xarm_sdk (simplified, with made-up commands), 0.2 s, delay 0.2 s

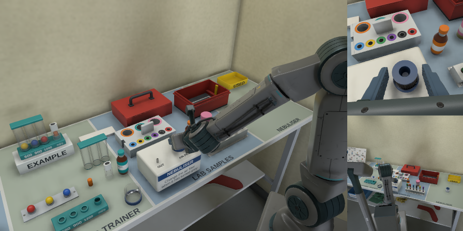R 498 -41 134, 61 -47 -64, -62 -79 0, 54. Camera 163 589 736, 41 -71 -57, -86 -50 1
arm.set_servo_cartesian([498.3, -40.8, 133.7, 179.9, -50.3, -38.0])
arm.set_gripper_position(418)

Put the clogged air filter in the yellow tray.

arm.set_servo_cartesian([505.6, -47.0, 119.9, 179.9, -50.4, -37.9])
